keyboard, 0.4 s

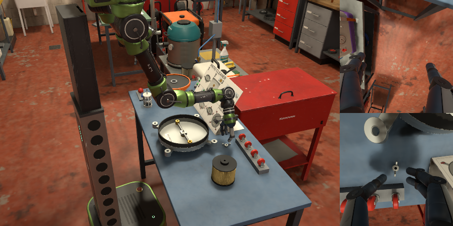R 293 1027 1324, -1 100 3, -28 -3 96, 41, tips 0 -30 145, 12 29 146, -12 28 146. L -210 945 2175, 6 99 15, -89 12 -45, 126, tips 0 75 145, 12 -74 147, -12 -74 147. Base. Camera 1099, -1 55 84, 100 2 0

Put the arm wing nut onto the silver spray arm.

R> f2 w1 x1
